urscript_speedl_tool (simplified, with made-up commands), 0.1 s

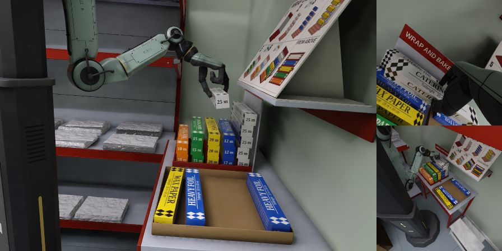R 121 123 1042, 28 96 -3, 96 -28 -1, 23, tips 19 29 148, 20 89 150, 8 54 76, -13 51 67. Base. Camera 1210, 2 25 97, 100 -7 0

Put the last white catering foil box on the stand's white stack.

speedl(in_tool([0.241, 0.139, 0.007, -0.33, 0.04, 0.01]), a=5)
rq_move(236)
set_thumb([0.000, 0.000, 0.000])
set_index([0.000, 0.000, 0.000])
set_middle([0.000, 0.000, 0.000])
set_ring([0.000, 0.000, 0.000])
set_base([0.000, 0.000, 0.00])
